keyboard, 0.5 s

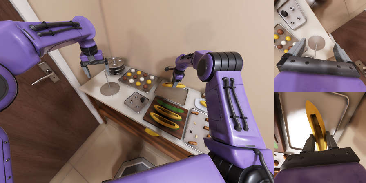R 300 530 552, 0 100 0, 11 0 99, 39. L -214 320 418, 0 100 0, -98 0 -22, 94. Base. Camera 591, 0 75 67, 100 0 0

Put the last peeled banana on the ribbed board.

R> a19 s51 q42 x1
